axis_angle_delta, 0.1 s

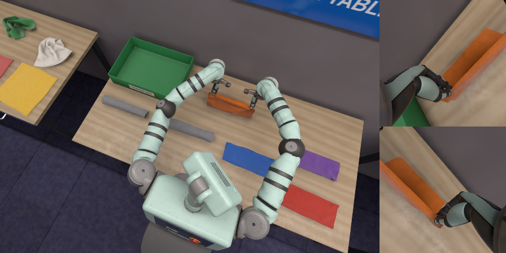R 646 -107 122, -49 0 -87, 87 0 -49, 0, tips 12 32 106, 15 43 106, 3 42 106. L 647 105 122, -49 1 -87, -87 1 49, 0, tips 13 -33 104, 22 -39 105, 3 -42 105. Base. Camera 83 13 1122, 32 13 -94, 38 -93 0

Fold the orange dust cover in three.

right position: 2.1 0.0 -0.5; rotation: 0.01 -1.00 0.02 4.2; thumb: 0.2 2.1 -0.8; index: 0.1 -1.3 -0.5; middle: 0.1 -0.6 -0.3
left position: 2.2 0.0 -0.4; rotation: -0.02 -1.00 0.00 4.9; thumb: 0.2 -1.7 -0.7; index: -0.6 1.0 -0.5; middle: 0.1 0.4 -0.2
base: 0.0 0.0 0.0
